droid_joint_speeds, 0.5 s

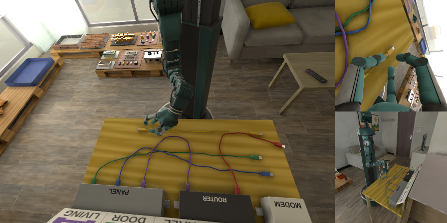R joints -45 -14 129 -32 -85 143, 359 40 52, 40 -68 -62, -59 -71 39, 30, tips 0 -24 152, 20 11 152, -20 12 152. Torso joints 568. Base. Camera 574 367 684, -42 -39 -82, -57 82 -10

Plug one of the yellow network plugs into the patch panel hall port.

[0.15, -0.02, -0.01, 0.07, 0.09, -0.10, 0.79, 0.000, 0.000, 0.000, 0.000, 0.000, 0.000, 0.000, 0.000, 0.000, 0.000, 0.000, 0.000, 0.000]
